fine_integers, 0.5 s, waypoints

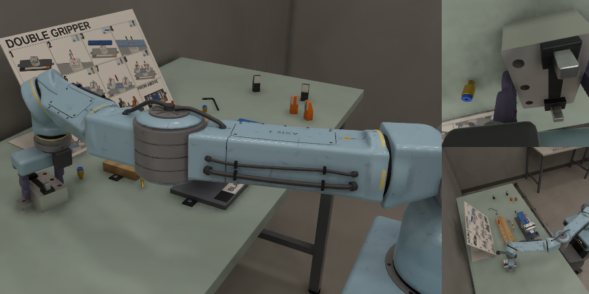R 784 47 29, 13 -4 -99, 31 95 0, 58. Base. Camera 94 651 549, 41 -79 -45, -88 -47 2
78396,4680,2885,4679,29720,-335,5764,0,0,0

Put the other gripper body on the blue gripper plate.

78314,4629,10486,4654,29716,-319,4775,0,0,0
